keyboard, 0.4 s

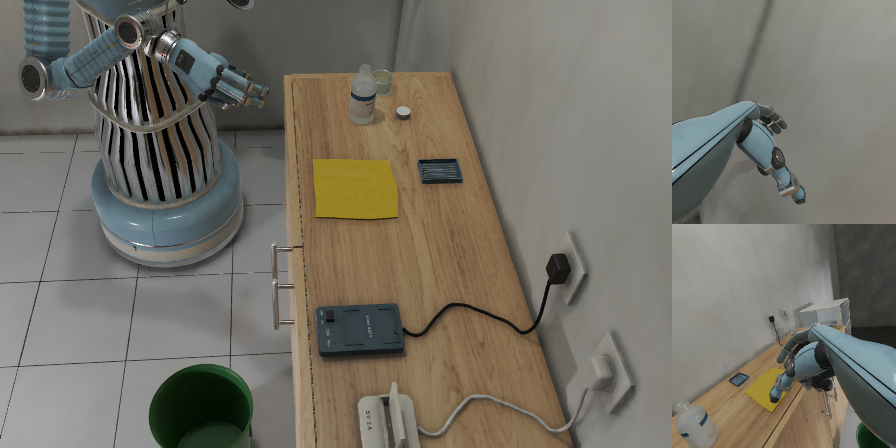R -126 798 1051, 75 57 34, 48 -11 -87, 52, tips 16 53 128, 26 122 127, 6 122 127, -9 63 71, -21 61 63. L 166 720 1620, 80 42 -42, -50 9 -86, 108, tips 16 -23 126, 25 -155 127, 7 -155 127, -11 -156 122, -28 -156 103. Camera 1729, 3 75 66, 100 -4 0

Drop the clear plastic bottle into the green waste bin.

R> d78 r8 w42 k2 q3 j5 x4 index 0 4 1 middle 0 4 1 ring 0 0 2 little 0 0 2
